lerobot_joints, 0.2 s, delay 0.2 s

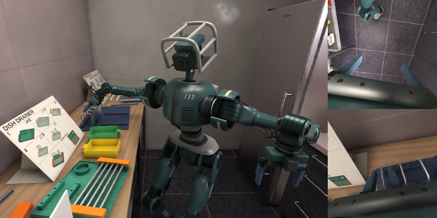R joints 115 139 -100 116 -121 62 24, 221 -680 143, 51 -49 -71, -69 -72 0, 30. L joints 113 120 -90 133 -85 112 -131, 197 460 172, 0 0 -100, -57 82 0, 110. Torso joints 364. Base. Camera 818 452 604, -74 -57 -35, -62 79 3
{"right_j1.pos": 114.8, "right_j2.pos": 138.7, "right_j3.pos": -100.3, "right_j4.pos": 116.3, "right_j5.pos": -121.1, "right_j6.pos": 61.8, "right_j7.pos": 23.5, "right_grip.pos": 28, "left_j1.pos": 113.4, "left_j2.pos": 120.1, "left_j3.pos": -90.5, "left_j4.pos": 132.8, "left_j5.pos": -84.6, "left_j6.pos": 112.4, "left_j7.pos": -131.3, "left_grip.pos": 100, "t1.pos": 363.9, "forward.pos": 0.0, "left.pos": 0.0, "turn_left.pos": 0.0}

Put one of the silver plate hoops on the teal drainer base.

{"right_j1.pos": 116.0, "right_j2.pos": 136.3, "right_j3.pos": -106.1, "right_j4.pos": 112.3, "right_j5.pos": -124.6, "right_j6.pos": 57.2, "right_j7.pos": 24.8, "right_grip.pos": 28, "left_j1.pos": 113.4, "left_j2.pos": 120.1, "left_j3.pos": -90.5, "left_j4.pos": 132.8, "left_j5.pos": -84.6, "left_j6.pos": 112.4, "left_j7.pos": -131.4, "left_grip.pos": 100, "t1.pos": 363.9, "forward.pos": -0.1, "left.pos": 0.0, "turn_left.pos": 0.0}
